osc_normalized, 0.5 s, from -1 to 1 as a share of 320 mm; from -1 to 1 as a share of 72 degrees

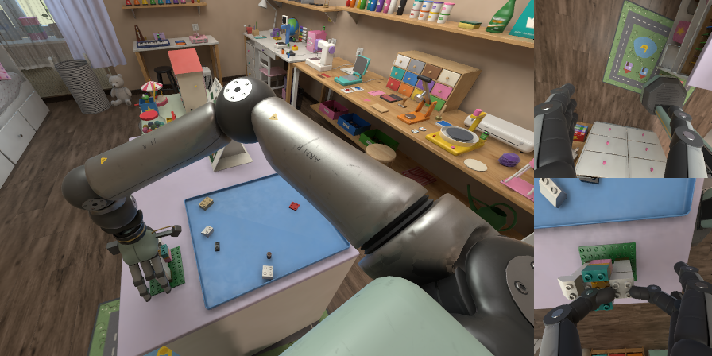R 506 73 106, 0 1 -100, -99 15 0, 17, tips 0 -19 129, 23 77 145, 0 16 131, -23 78 145. L 421 557 331, 0 0 -100, 0 -100 0, 126, tips 0 76 145, 23 -74 147, 0 -74 147, -23 -74 147. Base. Head -32 43. Camera 125 -40 674, 62 -38 -69, -52 -85 0

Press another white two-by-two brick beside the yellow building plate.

[-0.001, 0.000, -0.013, 0.000, 0.000, 0.000, 0.97, 0.000, -0.012, 0.004, 0.000, 0.000, 0.000, 0.000, 0.016, 0.007, 0.000, 0.000, 0.000, 0.000, 0.000, 0.000, 0.000, 0.000, 0.000, -1.00, 0.000, 0.000, 0.000, 0.000, 0.000, 0.000, 0.000, 0.000, 0.000, 0.000, 0.000, 0.000, 0.000, 0.000, 0.000, 0.000, 0.000]
